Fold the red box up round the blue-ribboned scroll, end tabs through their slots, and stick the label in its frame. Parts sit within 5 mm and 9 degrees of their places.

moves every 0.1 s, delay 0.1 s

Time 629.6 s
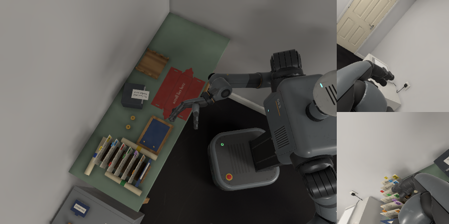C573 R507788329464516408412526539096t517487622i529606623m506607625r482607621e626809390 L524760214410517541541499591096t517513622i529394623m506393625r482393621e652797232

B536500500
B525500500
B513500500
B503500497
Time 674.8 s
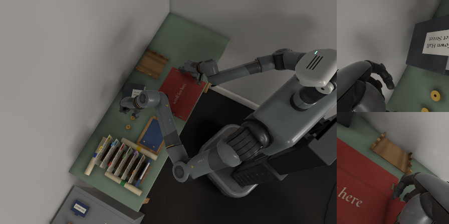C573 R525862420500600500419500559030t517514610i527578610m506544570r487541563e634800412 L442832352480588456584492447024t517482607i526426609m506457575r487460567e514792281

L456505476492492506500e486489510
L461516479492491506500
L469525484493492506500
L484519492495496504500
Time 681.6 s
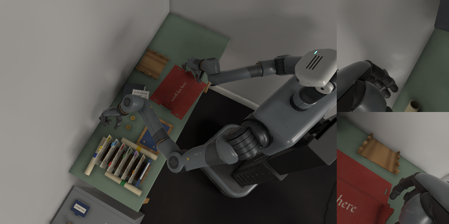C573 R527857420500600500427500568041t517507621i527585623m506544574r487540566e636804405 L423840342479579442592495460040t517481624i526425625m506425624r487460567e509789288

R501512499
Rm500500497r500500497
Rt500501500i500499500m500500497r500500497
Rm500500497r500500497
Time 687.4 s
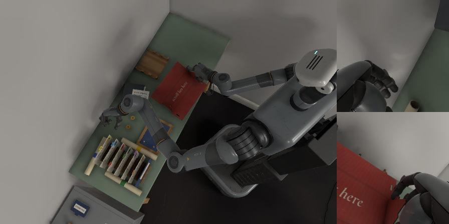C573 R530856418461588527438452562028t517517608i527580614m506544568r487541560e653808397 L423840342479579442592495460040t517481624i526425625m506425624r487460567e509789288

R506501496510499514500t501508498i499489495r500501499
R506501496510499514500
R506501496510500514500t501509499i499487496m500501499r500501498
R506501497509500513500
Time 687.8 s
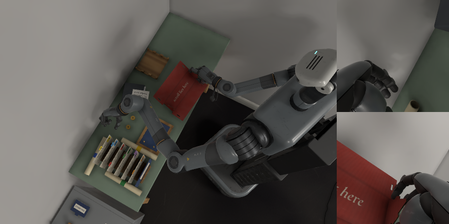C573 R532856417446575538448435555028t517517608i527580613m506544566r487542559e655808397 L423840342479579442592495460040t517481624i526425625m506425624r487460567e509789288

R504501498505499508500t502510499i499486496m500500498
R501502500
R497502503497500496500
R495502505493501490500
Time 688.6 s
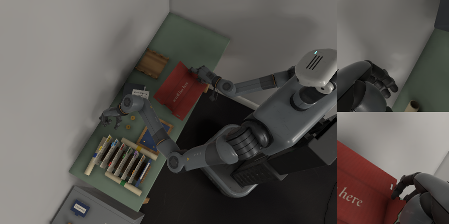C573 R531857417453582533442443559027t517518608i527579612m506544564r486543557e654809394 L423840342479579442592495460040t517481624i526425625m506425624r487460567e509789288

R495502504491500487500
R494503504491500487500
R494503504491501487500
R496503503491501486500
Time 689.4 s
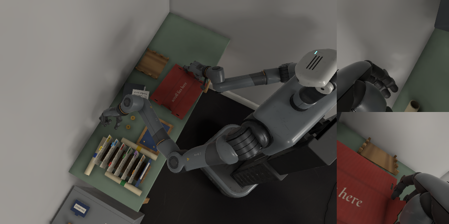C573 R528860420490599507428488568027t517517608i527579612m506544564r486543557e639808399 L423840342479579442592495460040t517481624i526425625m506425624r487460567e509790288

R499502499494496492500
R502500496498492497500
R505501495500491499500
R505501495500492500500
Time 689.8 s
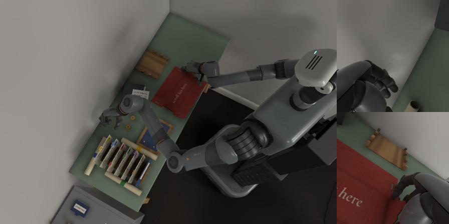C573 R528861419500600500423500564028t517517609i527578612m506544564r486543557e637806402 L423840342479579442592495460040t517481624i526425625m506425624r487460567e509789288

R503501496500495500500
hold
R500501500
hold
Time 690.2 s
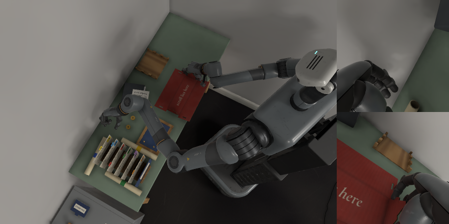C573 R529861417500600501419500558028t517517609i527578612m506544564r486543557e640806403 L423840342479579442592495460040t517481624i526425625m506425624r487460567e509789288

hold
R498499502496500493500
R496496503493500487500
R494496503492500484500
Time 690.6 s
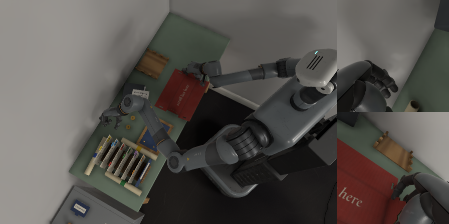C573 R529860418506600497419507558028t517517609i527578612m506544564r486543557e635804405 L424839342479579442592495460040t517481624i526425625m506425624r487460567e509789288

R494496503492500483500
R494496503492500484500
R494496503492500484500e466481511
R494496504492501484500t501512497i499489498m500501499r500500499e464476513
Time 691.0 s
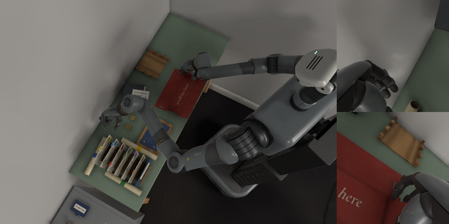C573 R527858418530594486423533555028t517516609i527578611m506544564r486543557e620798408 L423840342479579442592495460040t517481624i526425625m506425624r487460567e509789288

R493497504492501484500e462476506
R493497504492500484500
R493498503492500484500
R494499503492500486500
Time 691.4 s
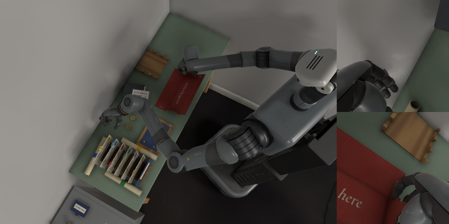C573 R525857419549584476433554551028t516517609i527578612m506545563r486543557e608790409 L423840342479579442592495460040t517481624i526425625m506425624r487460567e509789288

R494499502493500487500
R496499502495500490500
R499499502
R501500502501500501500e506502507
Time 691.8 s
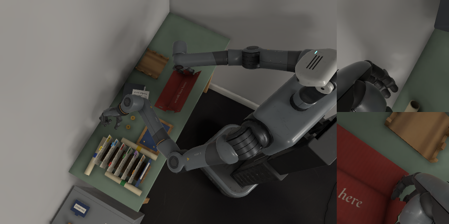C573 R523855420564570468445571544028t516517609i527578612m506545563r486543557e588776401 L423840342479579442592495460040t517481624i526425625m506425624r487460567e509789288

R504502500505500506500e529520522
R507503499507500509500e540527524
R508503498508499512500
R507502497509499514500
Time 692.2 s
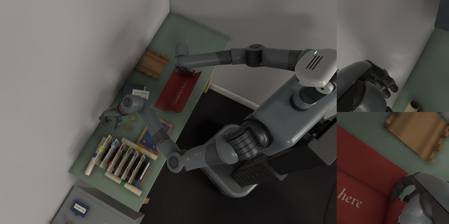C573 R524856420556579474437561549028t516517608i527578612m506545563r486543557e603786410 L424840342479579442592495460040t517481624i526425625m506425624r487460567e509790288

R507503496510499514500t503511497
R507504496510499514500e535520502
R507504496510500514500e534519498
R507505497510500514500
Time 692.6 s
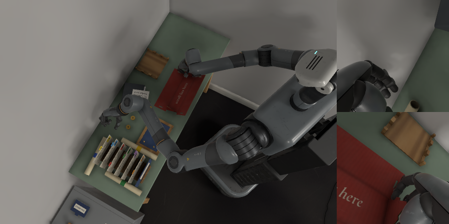C573 R526857418537592488426538555028t516517608i527578612m506545563r486543557e619795412 L423840342479579442592495460040t517481624i526425625m506425624r487460567e509789288

R507505497510499514500
R507506497510499515500
R507506497509499515500
R506506497509499514500t502509498i499490497
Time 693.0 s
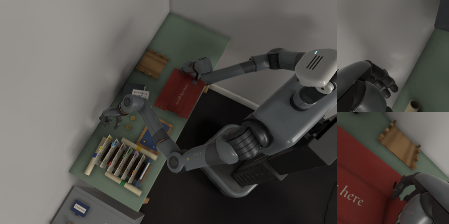C573 R528859417516599502419512558028t517517608i527579612m506545563r486543557e632800411 L423840342479579442592495460040t517481624i526425625m506425624r487460567e509789288

R504505497507499509500t501504499i500496499
Rt500499500i500500501
R501501500500500501500i500501502
Rt500498500i500502503
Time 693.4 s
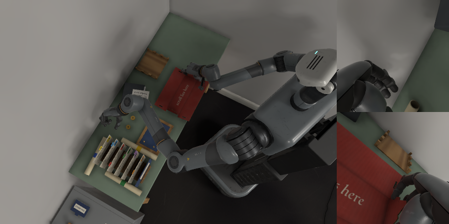C573 R529861417505599510418498558029t517517608i527579613m506545563r486543557e636801410 L423840342479579442592495460040t517481624i526425625m506425624r487460567e509789288

Rt500497501i500502504
R500500500t500495505i500504507m500500501
Rt500491511i501509510m500499505r500499505
Rt500492511m500498507
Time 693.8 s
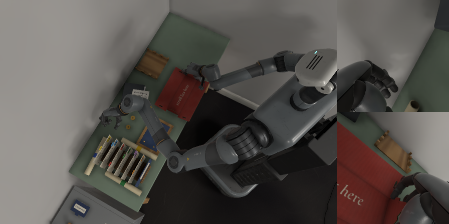C573 R529861417505599509418498558034t517513610i527583618m506545563r486543557e636801410 L423840342479579442592495460040t517481624i526425625m506425624r487460567e509789288

Ri500503503m500498507r500499505
R501500500m500500506r500499505
R501489500i500500499m500501505r500499505
R500474500i500501500
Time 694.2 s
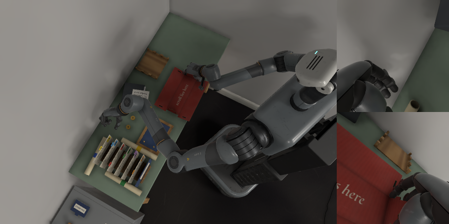C573 R529860417505599509418498558044t517506621i527590625m506543572r487541564e637801410 L423840342479579442592495460040t517481624i526425625m506425624r487460567e509789288

R499464500t500499500i500500499m500500502
R500464500i500498497e499493510
R500476500
R500491500
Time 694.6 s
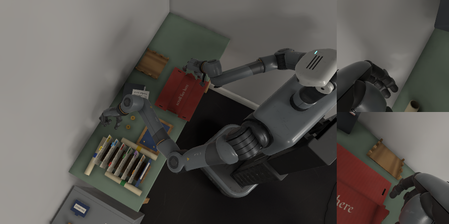C573 R529846417504599510418498558044t517505621i527588623m506544575r487541566e637799413 L423840342479579442592495460040t517481624i526425625m506425624r487460567e509789288

hold
hold
L492509492
L485518484
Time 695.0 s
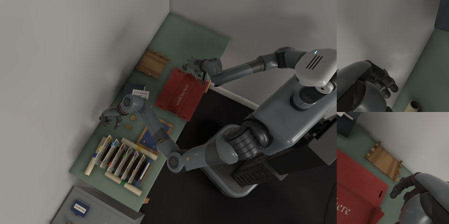C573 R529845417505599509418498558044t517505621i527588622m506544575r487541566e637799413 L423840341479579442592495460040t517481624i526425625m506425624r487460567e509789288

L482522481500501501500
L482523482
L486523483
L489522485501501501500
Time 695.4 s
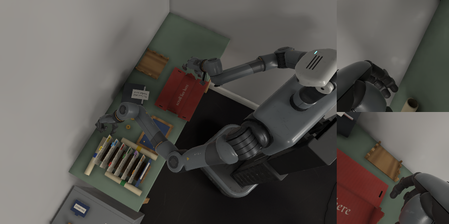C573 R529845417505599509418498558044t517505621i527588622m506544575r487541566e636799413 L415850333478578442591495460040t517481624i526425625m506425624r487460567e509789289

L492519487
L495517489
L497514492
L498511494
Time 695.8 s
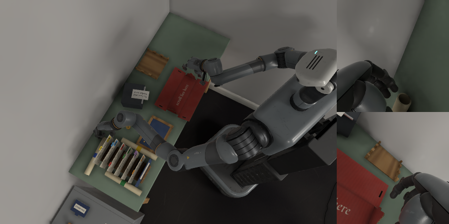C573 R529845417505599509418498558044t517505621i527588622m506544575r487541566e636799413 L412859328477579443591496459040t517481624i526425625m506425624r487460567e510790290

L499506496
hold
hold
hold
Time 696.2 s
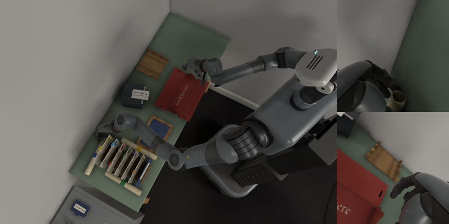C573 R529845417505599509418498558044t517505621i527588622m506544575r487541566e636799413 L412860327477579443591497459040t517481624i526425625m506425624r487460567e510791291

Lt500497500i500503500m500503500
Lt500491500i499508500m500508500
Lt500494500i499507500m500506500
Lt500495499i500503499m500502499r500500499
Lt500492498i500505499m500503499r500500497
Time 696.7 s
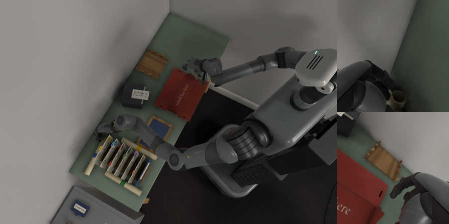C573 R529845417505599509418498558044t517505621i527588622m506544575r487541566e636799413 L411860327477579443591497459028t517475624i526430625m506431625r487460567e510791290

L500501500t501490498i500506499m500504499
Lt501493498i500505499r500500497
Lt501493499i500505499r500500497
Lm500503499r500500497
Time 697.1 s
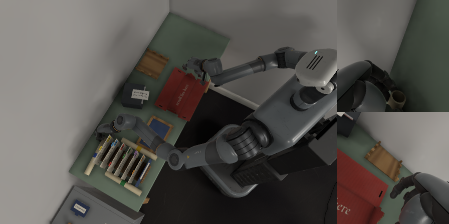C573 R529845417505599509418498558044t517505621i527588622m506544575r487541566e636799413 L411861327477579443591497459023t517471623i525432624m506433624r487460563e510791291

Li500506499m500504499r500500497
Lt501492498r500500497
R501498501500499501500 L500500500
R503486505502497506500 L501496501t501491498m500504499r500499497
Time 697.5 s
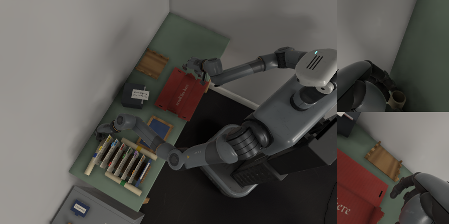C573 R529845417504599509418498558044t517505621i527588622m506544575r487541566e637799414 L411861327477579443591497459022t517471623i525432625m506434624r487460560e510791291

R507475510505495512500 L502491503
R512476518506493515500 L503488505t501495499i500505499m500502499
R516483525505493515500 L504488506r500498499
R517489529505493515500 L504490507
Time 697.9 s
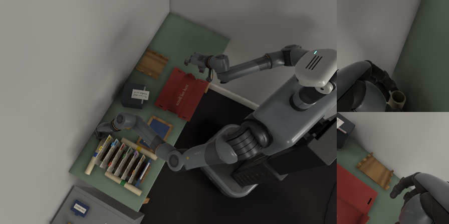C573 R532836423486598516416480550044t517505621i527588622m506544575r487541566e651797417 L412857328477579443591496459022t517472623i525432625m506434624r487459557e510790289

R517494531505493516500 L503491508
R518497531505493516500 L503491507
R518498531506493515500 L503491507
R518499532506493515500 L504491507
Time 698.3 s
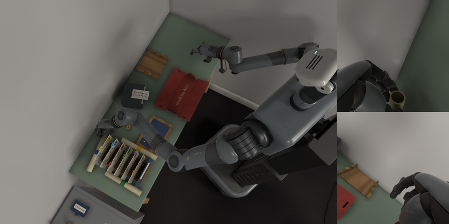C573 R539832437462590520419457539044t517505621i527588622m506544575r487541566e668794415 L414853331477579443591496459022t517472623i525432625m506434624r486457557e510790289

R518499532505493516500 L504491508
R518500531505493516500 L504491508
R518501531505493515500 L503492508
R518501532505494515500 L502495504
